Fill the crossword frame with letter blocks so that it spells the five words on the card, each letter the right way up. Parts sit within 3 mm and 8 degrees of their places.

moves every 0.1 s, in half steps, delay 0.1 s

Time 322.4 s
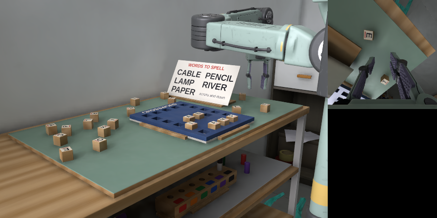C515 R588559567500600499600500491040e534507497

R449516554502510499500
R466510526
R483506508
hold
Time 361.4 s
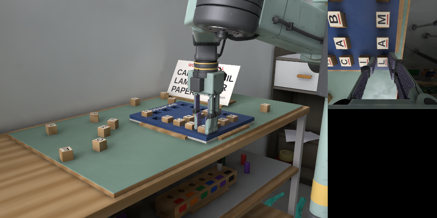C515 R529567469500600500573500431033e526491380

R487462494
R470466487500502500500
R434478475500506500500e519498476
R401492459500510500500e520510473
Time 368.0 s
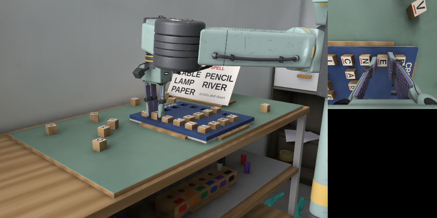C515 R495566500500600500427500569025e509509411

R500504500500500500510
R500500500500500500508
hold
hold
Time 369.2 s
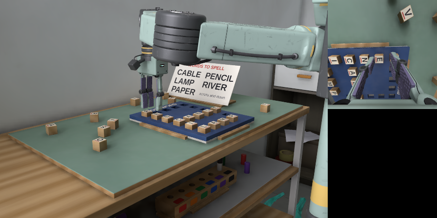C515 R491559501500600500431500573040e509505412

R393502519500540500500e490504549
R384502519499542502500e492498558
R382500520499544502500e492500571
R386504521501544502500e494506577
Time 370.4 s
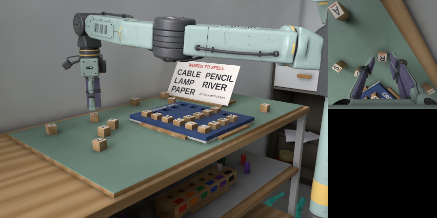C515 R444562509500600500486500599040e507508445

R498514501
R498528501
R499530502
R500524500500500500476
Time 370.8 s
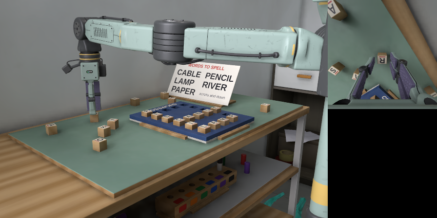C515 R444566509500600500486500599040e507509445

R501516498
R500510500
hold
hold
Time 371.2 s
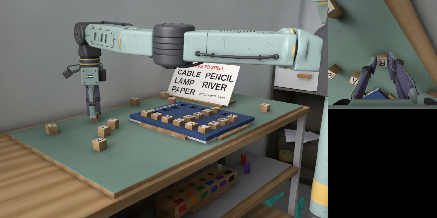C515 R444569509500600500486500599026e507511445

R500500500
hold
hold
R500478500
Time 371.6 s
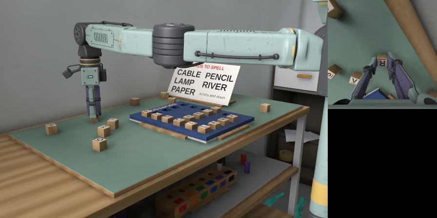C515 R444569509500600500486500599025e507511445

R504458499502498501500
R525442499500486500500e498468479
R548442499500472500500e497464460
R579460502500452500500e496478441
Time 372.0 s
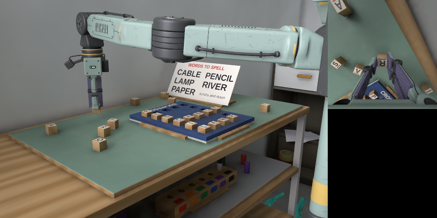C515 R447560509499600500479500598025e507508443

R606486501501438498500e496494432
R623498500501428498500e501494430
R627500499501424496500e504492443
R625500500499426496500
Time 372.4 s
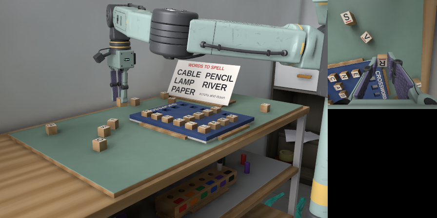C515 R470557509498600500437498578025e507504428

R624500502499426496500
R626500503501426498500e503492476
R627502501501426498500e503486482
R624502502501426496500e503486490
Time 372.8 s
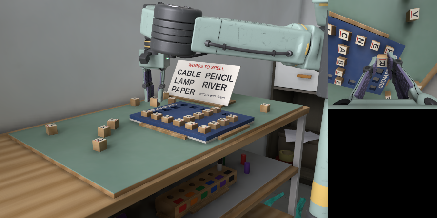C515 R497556510498600500406498534025e508502420

R627502501501424496500e502486499
R626500503499424498500e501480511
R628498503499424498500e502472523
R628500503501424498500e502470530
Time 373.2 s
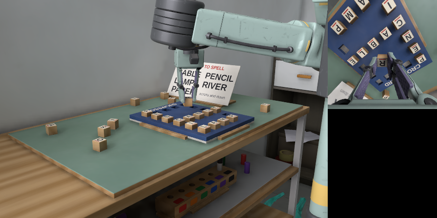C515 R523557510499600500402499479025e508498420

R624500502501426498500e503468534
R608502502501436496500e504474538
R587506502501448498500
R551520502501470498500
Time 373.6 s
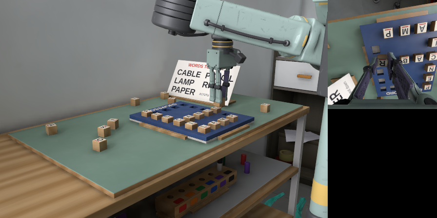C515 R547557510499600500424499435025e509492427

R524532503501486498500
R506530502
R502520501
R500510500
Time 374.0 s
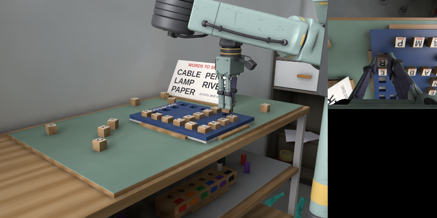C515 R552563510500600500431500428025e508493431

hold
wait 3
R500502500
R501504498
R501508498
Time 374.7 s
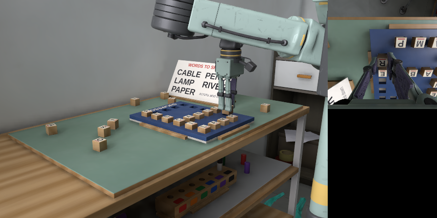C515 R552563510500600500431500428025e508493431

R498510499
R500512500
R500512500
R500510500
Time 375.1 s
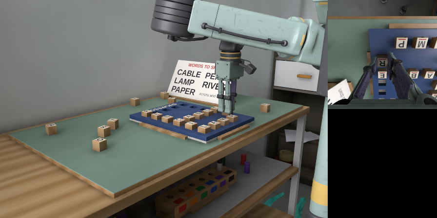C515 R552565510500600500431500428025e508494431

R500508500
hold
R500502500500500500510
R500500500500500500508
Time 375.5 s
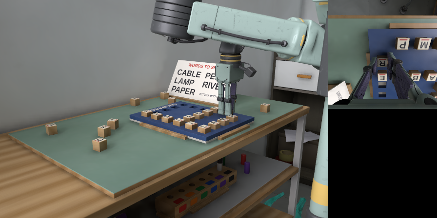C515 R552567510500600500431500428025e508495431

hold
hold
hold
hold
R500484500e503486497
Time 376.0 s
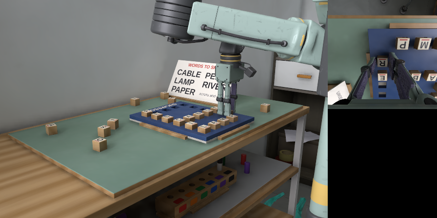C515 R552567510500600500431500428033e508495431

R500470500500500500507e505478495
R500464500
R500466500
R500478500
